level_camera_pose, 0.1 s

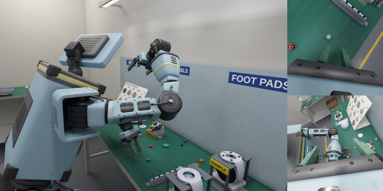R -26 115 1036, -53 61 59, 84 24 49, 110. L -29 520 873, 41 87 -28, -57 0 -82, 34. Base. Camera 578, 0 24 97, 100 -1 0
R494529509447561559584524549110 L493630468541587472443500418034 B500500500

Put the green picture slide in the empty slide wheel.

L498629469541586470441500419034
